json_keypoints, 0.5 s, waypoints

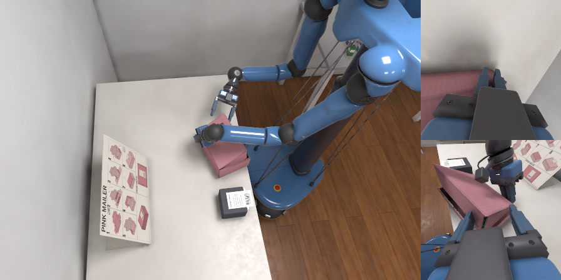R 481 -48 921, 45 78 -44, 89 -38 25, 81. L 607 17 851, 25 -42 -87, 21 -86 47, 15. Base. Camera 761 772 2180, -14 -48 -87, -98 19 5
{"right": {"points": [427.1, -141.6, 974.2, 436.5, -29.4, 909.0, 526.2, -67.6, 933.8]}, "left": {"points": [577.5, 66.6, 955.8, 611.0, 1.9, 858.9, 603.9, 31.6, 842.8]}, "base": [0.0, 0.0, 0.000]}

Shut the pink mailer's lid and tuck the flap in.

{"right": {"points": [412.8, -144.8, 942.1, 430.6, -31.2, 881.3, 516.2, -70.5, 915.5]}, "left": {"points": [577.0, 66.1, 955.3, 610.4, 1.4, 858.4, 603.3, 31.1, 842.3]}, "base": [0.1, 0.0, 0.000]}
